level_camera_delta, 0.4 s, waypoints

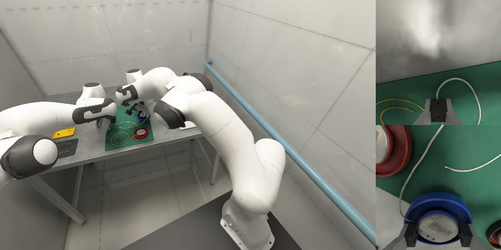R -281 659 832, 1 100 0, -80 0 60, 50. L -471 683 733, -2 100 0, -10 0 100, 0. Camera 719, 0 67 74, 100 0 0

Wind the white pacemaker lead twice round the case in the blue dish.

R489526494500499500488 L470500489500483497501
